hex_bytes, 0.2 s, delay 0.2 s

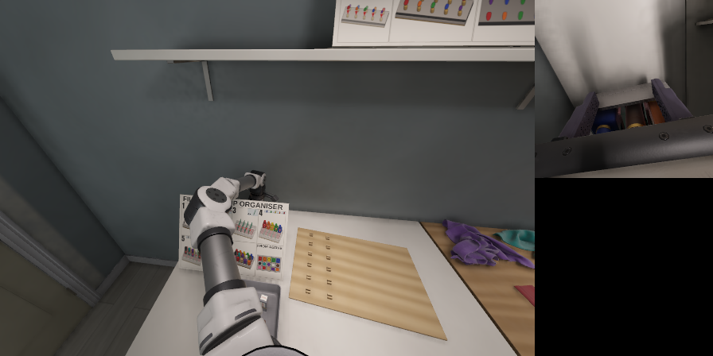R -43 665 631, 1 100 0, -14 0 -99, 72. Base. Camera 712, 0 57 82, 100 0 0

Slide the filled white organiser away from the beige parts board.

7F8802800800800800588800800800
